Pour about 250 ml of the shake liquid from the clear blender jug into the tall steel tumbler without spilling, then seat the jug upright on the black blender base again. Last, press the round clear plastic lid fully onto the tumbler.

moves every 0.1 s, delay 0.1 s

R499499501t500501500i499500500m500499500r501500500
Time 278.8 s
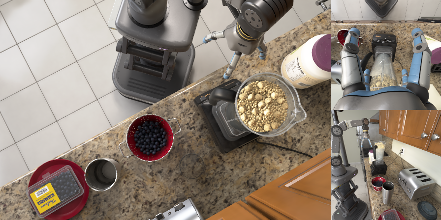C582 R545681314501600500596500473126t500427623i572500623m500572623r428500623e500648360

R499499502501501499500t500512500i488500500m500488500r512500500
R498500503502502498500
R497501504504505497500t500511499i490500499m500490499r510500499
R496501506507509495500t500507499i490500499m500490499r510500499
R496501509510512493500t500506500i489500500m500489500r511500500
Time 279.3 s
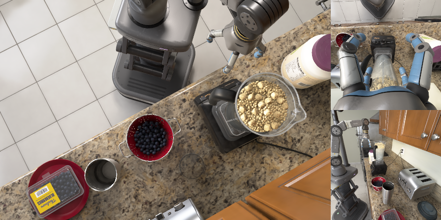C582 R544682316506600507594497466103t500442623i558500623m500558623r442500623e499647361

R496501511513516491500t500505500i488500500m500488500r512500500
R497499512515519488500t500505500i488500500m500488500r512500500
R497497513517521487500t500506500i489500500m500489500r511500500
R498494512518523486500t500508500i495500500m500495500r505500500
R500491510519524486500t500509500i495500500m500495500r505500500
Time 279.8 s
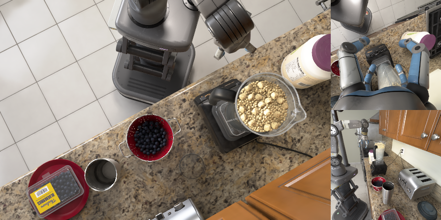C582 R544681322533590527574493433079t500451623i542500623m500542623r458500623e493646364

R501488508519523486500t500509500
R501485505519523485500t500502500i490500499m500490499r510500499
R501483502520523485500t500514497i475500493m500475493r525500493
R500480500520523484500t500506499i493500499m500493499r507500499
R498478497519523484500t500501500i507500501m500507501r493500501
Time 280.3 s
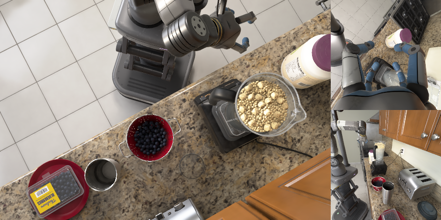C582 R546673324566567534542504409051t500463622i527500621m500527621r473500621e489646369

R496476495519523483500
R495475491519522482500i510500502m500510502r490500502
R492474488519521481500
R489472483519521481500
R485471478518521480500
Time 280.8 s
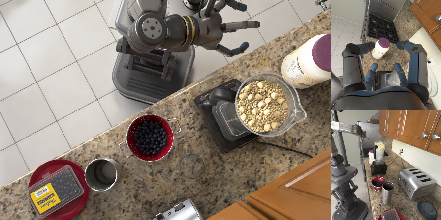C582 R543658317596525515506534406065t500461623i539500623m500539623r461500623e488646377

R480471473517520479500
R475471469516519478500
R471473467515517478500
R469475469513515479500
R470479474510513482500
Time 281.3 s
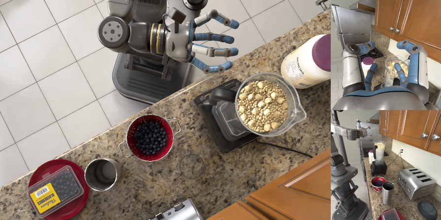C582 R531643302599489487495558418065t500461623i539500623m500539623r461500623e489646376

R474484480508511485500
R480489486505508489500
R486492492503505493500
R492495497501502496500
R497498500
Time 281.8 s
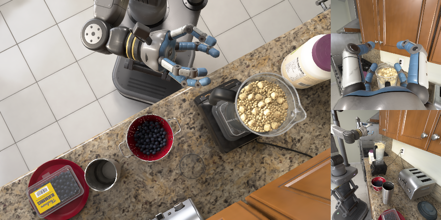C582 R520636293591471470498567426065t500461623i539500623m500539623r461500623e489646374

hold
R500499501500500500500
hold
R499501501
R499505501e500505500
R499509501e500511500
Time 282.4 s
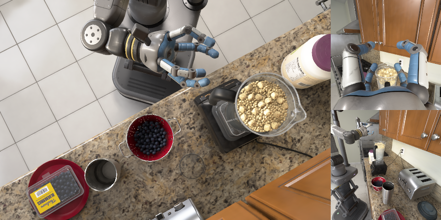C582 R520637293591470470498567426065t500461623i539500623m500539623r461500623e489646374

R499514501e500518501
R499518501e500521501
R499523501e500522500
R499525501e500521500
R499522501e500521500
